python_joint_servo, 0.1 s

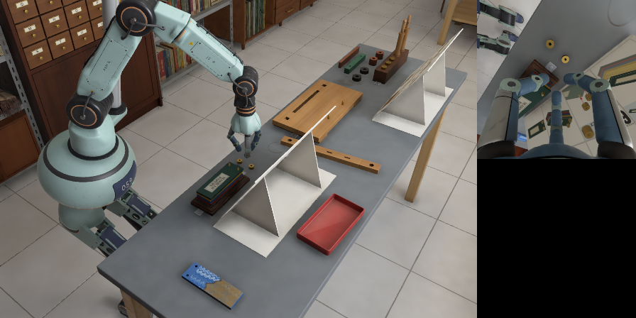R joints -14 18 104 -3 48 19, 442 115 97, 0 0 -100, 100 -5 0, 28, tips 0 -22 146, 19 11 146, -19 11 145. Torso joints 195. Base. Camera 812 -952 1004, -27 72 -64, 94 34 -1
arm.servo_j([-0.247, 0.313, 1.811, -0.057, 0.837, 0.326])
arm.gripper.move(0.028)
arm.move_thumb(0.000, -0.022, 0.146)
arm.move_index(0.019, 0.011, 0.146)
arm.move_middle(-0.019, 0.011, 0.145)
torso.move(0.195)
base.move(0.000, 0.000, 0.000)

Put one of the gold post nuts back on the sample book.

arm.servo_j([-0.279, 0.352, 1.782, -0.073, 0.825, -0.067])
arm.gripper.move(0.031)
arm.move_thumb(0.000, -0.024, 0.147)
arm.move_index(0.021, 0.012, 0.147)
arm.move_middle(-0.021, 0.012, 0.147)
